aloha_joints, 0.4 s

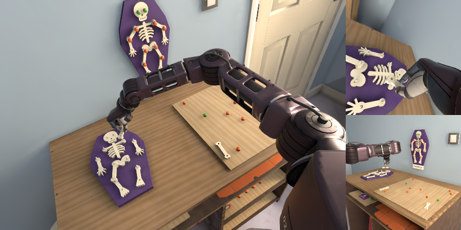R joints 99 62 -108 80 81 -46 26, 590 -372 94, 0 1 -100, 100 -5 0, 4, tips 13 26 105, 13 47 106, 6 37 59, -8 34 53, -18 33 48. Torso joints 607. Base. Camera 270 109 640, 16 -70 -69, -99 -10 -13
[1.722, 1.089, -1.888, 1.389, 1.407, -0.802, 0.459, 0.05, 0.013, 0.026, 0.105, 0.013, 0.047, 0.106, 0.006, 0.037, 0.059, -0.008, 0.034, 0.053, -0.018, 0.033, 0.048, 0.607, 0.000, 0.000, 0.000]

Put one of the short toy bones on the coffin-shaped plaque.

[1.647, 0.708, -1.925, 1.015, 1.349, -0.818, 0.756, 0.00, 0.013, 0.029, 0.104, 0.014, 0.043, 0.105, 0.006, 0.037, 0.059, -0.008, 0.034, 0.053, -0.018, 0.033, 0.048, 0.605, 0.000, 0.000, 0.000]
